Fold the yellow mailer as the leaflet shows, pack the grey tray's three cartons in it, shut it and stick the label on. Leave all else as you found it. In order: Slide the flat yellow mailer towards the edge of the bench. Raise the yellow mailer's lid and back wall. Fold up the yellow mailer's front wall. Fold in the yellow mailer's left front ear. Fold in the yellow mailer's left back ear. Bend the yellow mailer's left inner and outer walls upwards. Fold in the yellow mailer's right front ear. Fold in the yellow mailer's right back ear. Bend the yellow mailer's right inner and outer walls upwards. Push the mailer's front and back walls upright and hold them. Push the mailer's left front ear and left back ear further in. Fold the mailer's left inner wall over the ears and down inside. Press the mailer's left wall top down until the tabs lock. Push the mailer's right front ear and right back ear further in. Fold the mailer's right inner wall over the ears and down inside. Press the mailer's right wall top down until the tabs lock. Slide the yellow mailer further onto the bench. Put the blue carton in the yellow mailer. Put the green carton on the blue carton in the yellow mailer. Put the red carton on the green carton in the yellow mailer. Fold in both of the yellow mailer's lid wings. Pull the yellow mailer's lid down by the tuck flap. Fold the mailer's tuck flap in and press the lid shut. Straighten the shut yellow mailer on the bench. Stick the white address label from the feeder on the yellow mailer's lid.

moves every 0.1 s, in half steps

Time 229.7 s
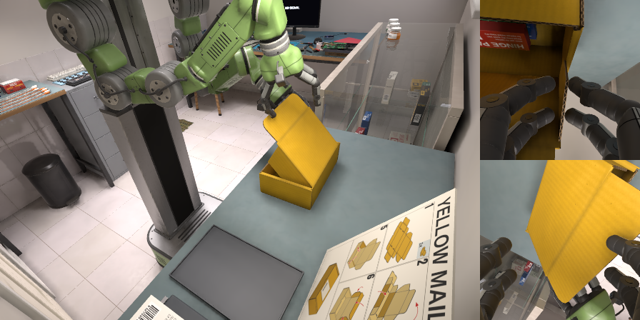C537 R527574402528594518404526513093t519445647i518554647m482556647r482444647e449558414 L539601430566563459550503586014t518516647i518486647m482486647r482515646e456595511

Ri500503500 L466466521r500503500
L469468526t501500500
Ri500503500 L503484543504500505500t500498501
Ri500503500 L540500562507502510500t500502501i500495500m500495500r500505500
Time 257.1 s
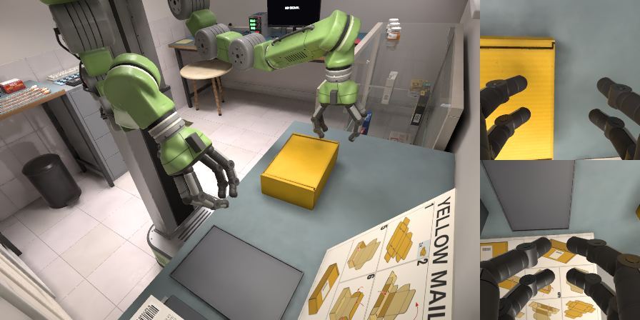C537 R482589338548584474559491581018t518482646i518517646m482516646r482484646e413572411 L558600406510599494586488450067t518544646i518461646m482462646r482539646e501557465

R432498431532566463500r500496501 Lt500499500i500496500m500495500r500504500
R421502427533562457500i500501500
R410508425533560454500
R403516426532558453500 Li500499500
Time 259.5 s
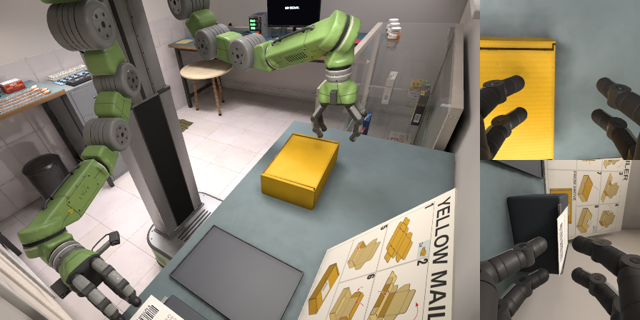C537 R438616304584514447512401492024t518480647i518520646m482520646r482480647e396590412 L559600407510599494586488450070t518543646i518457646m482457646r482542646e501558465

R516500491t500505500i500496500m500496500r500504500
R531504481i500495500r500505500
R537504479t500501500i500499500m500499500r500501500
R534504482t500504498i500494498m500494498r500507498
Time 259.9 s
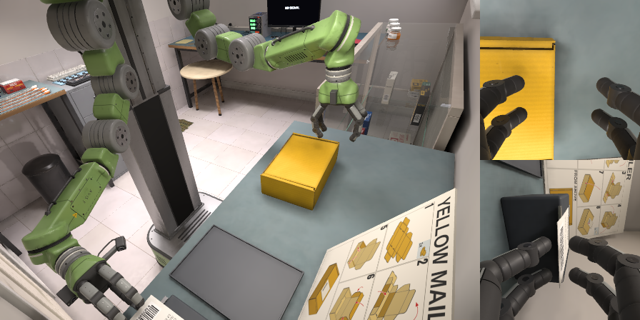C537 R443617300584514447512401492016t518484647i518516646m482517646r482483647e397590408 L559600406510599494586488450070t518543646i518457646m482457646r482542646e501557465

R520500490t500502500i500498500m500498500r500502500
R507498500t500504500i500496500m500496500r500504500
Rt500503501i500497501m500498501r500503501
Rt500504500i500496500m500496500r500504500
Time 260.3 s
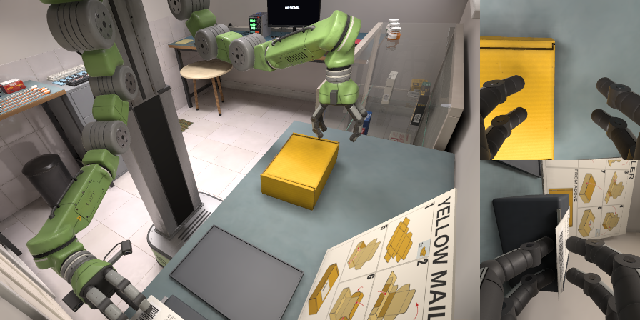C537 R446617299584514447512401492010t518488646i518513646m482513646r482487646e397590407 L559600406510599494586488450070t518543646i518457646m482457646r482542646e501558465

Rt500504500i500496500m500496500r500505500
Rt500505500i500495500m500496500r500505500
Rt500504500m500496500r500505500
R500498503t500504500i500496500m500496500r500505500
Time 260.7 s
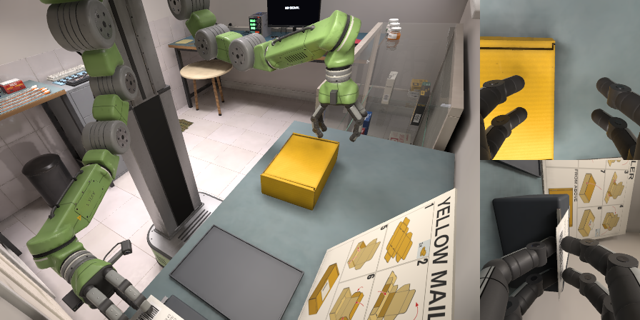C537 R446617298584514447512401492000t518493646i518508647m482509646r482492647e397590407 L559600406510599494586488450070t518543646i518457646m482457646r482542646e501557465

Rt500503500i500498500m500496500
Rt500502499i500497499m500497499r500503499
Rt500507496i500489495m500490495r500510495
Rt500511494i500482491m500483491r500517491
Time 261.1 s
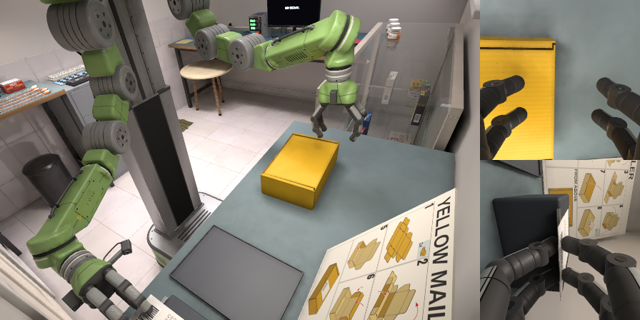C537 R446617299584514447512401492000t518494647i518508647m482508647r482494647e397590407 L558600406510599494586488450070t518543646i518457646m482457646r482542646e501557465

Rt500513493i500480489m500481490r500519489
Ri500481490
hold
hold
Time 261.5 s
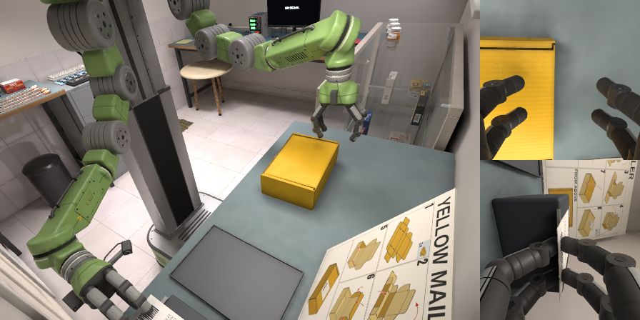C537 R446617298584514447512401492000t518495646i518507646m482507646r482495646e397590407 L559600406510599494586488450070t518543646i518457646m482457646r482542646e501557465

hold
R498496504
R495486506
R493476508
R504468499
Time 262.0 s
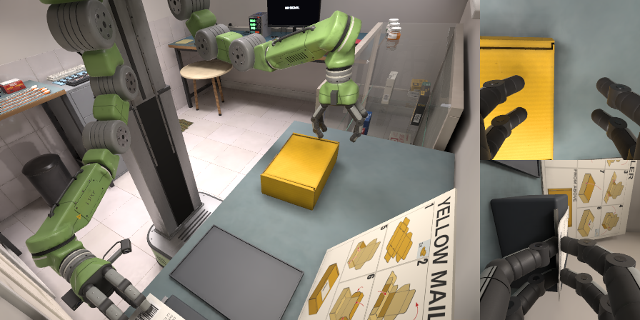C537 R446616299584515447512401491000t518495646i518506646m482504645r482493647e397590408 L559600406510599494586488450070t518543646i518457646m482457646r482542646e501558465

R518460491m500487493
R528440484503498508500m500490495
R532426483510498520500
R532412483513500527500
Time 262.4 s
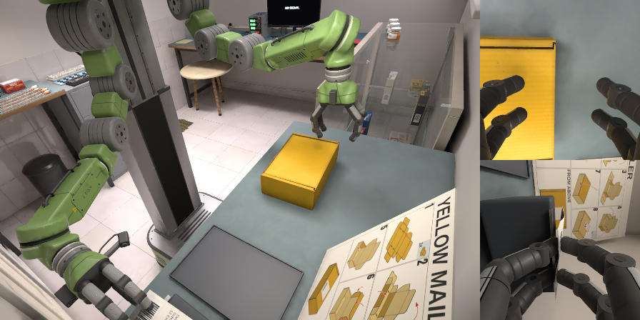C537 R450607296583523449519403487000t518495646i518506646m482502644r482489648e399585405 L558600406510599494586488450070t518543646i518457646m482457646r482542646e501558465

R531404491516500531500m500492496r500525487
R551436524522498536500m500489495r500524487
R575458548525498539500
R587470564527498542500
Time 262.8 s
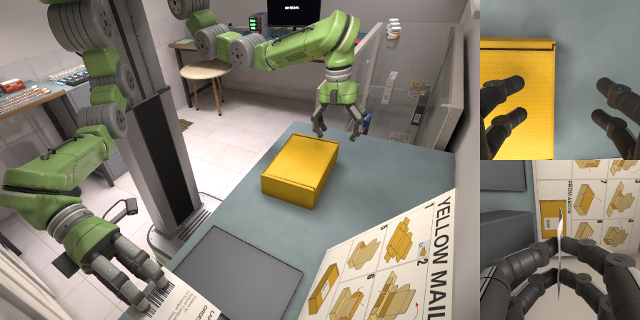C537 R461593299574550455543413474000t518495646i518506646m482504645r482494647e403575403 L559600407510599494586488450070t518543646i518457646m482457646r482542646e501558465

R588472569526496541500
R586474573522496536500e547464492 Le502496499
R582480578519498531500e546480495 Le502494499
R580486582514500522500
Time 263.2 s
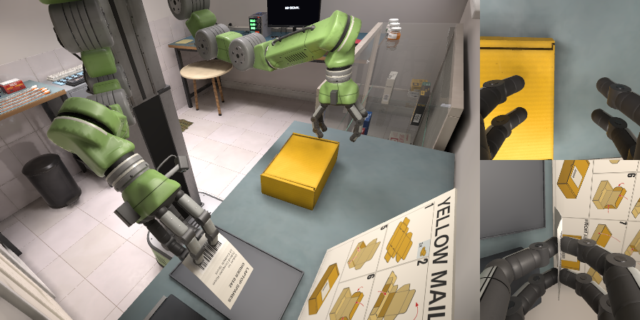C537 R479589314557574466564433462000t518495646i518506646m482505645r482494647e413567402 L559600406510599494586488450070t518543646i518457646m482457646r482542646e501557465

R576492586509500516500
R572496588508498514500e535504516 Le502510499
R568498592509498511500
R565498594503500500500
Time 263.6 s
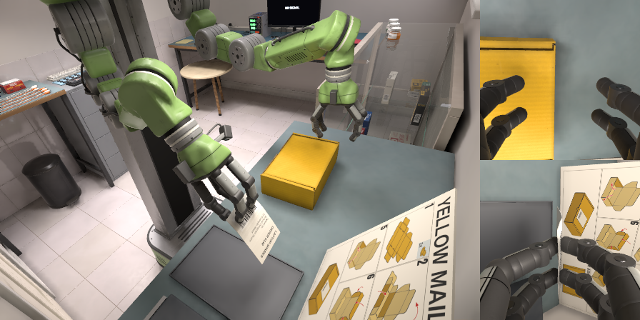C537 R495588333549582471571443459000t518495646i518506646m482505645r482494647e420567407 L559600407510599494586488450070t518543646i518457646m482457646r482542646e501558465

R557500600496500491500
R547500605491498482500
R543502606487498477500
R540506605486500475500
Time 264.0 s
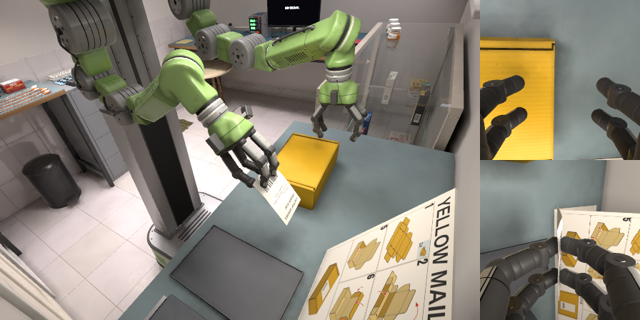C537 R506588354557575466564433462000t518495646i518506646m482505645r482494647e415573420 L559600407510599494586488450070t518543646i518457646m482457646r482542646e501558465

R539512601486500475500
R538516592485498474500
R536520586485498474500 L499500498
R533524583487500473500 L501500489
